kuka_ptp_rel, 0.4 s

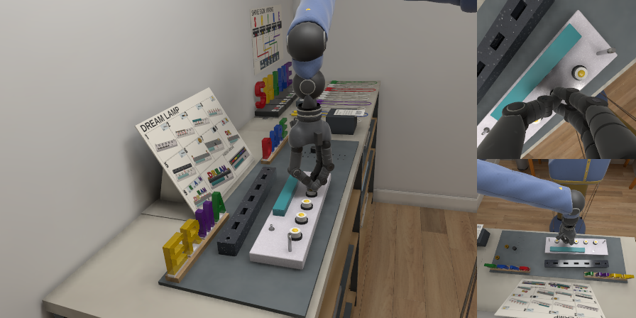R joints 102 25 -114 126 -69 -2 -33, 564 -47 932, 0 0 -100, -75 -66 0, 0, tips 0 -3 173, 15 3 176, -15 4 176. Torso joints 751. Base. Camera 372 836 1392, 38 -84 -39, -92 -37 -9

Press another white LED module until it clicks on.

PTP_REL {A1 0.30, A2 -0.20, A3 -0.08, A4 -0.28, A5 0.14, A6 0.44, A7 -0.09}
SET_thumb({thumb_x 0.0, thumb_y 1.7, thumb_z -2.6})
SET_index({index_x 0.0, index_y -0.6, index_z -0.8})
SET_middle({middle_x 0.0, middle_y -2.0, middle_z -1.5})
